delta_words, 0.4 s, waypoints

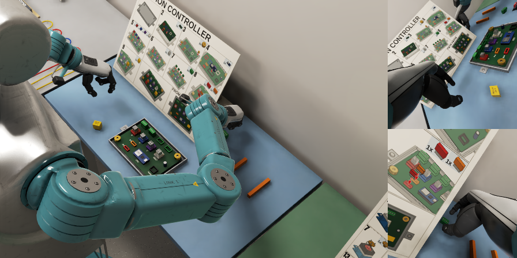R 106 1077 865, -4 99 13, 85 -3 52, 18, tips 15 24 124, 15 70 126, 6 43 74. L -259 1036 973, 2 100 0, -96 2 -29, 18, tips 15 -23 124, 15 -70 125, 6 -43 74. Base. Camera 1917, 1 78 63, 100 -1 0

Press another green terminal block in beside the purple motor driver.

R left 1 down 4 close 6t500504500i500495500m500500500 L right 0 open 1t500500500i500500500m500500500 B500500500
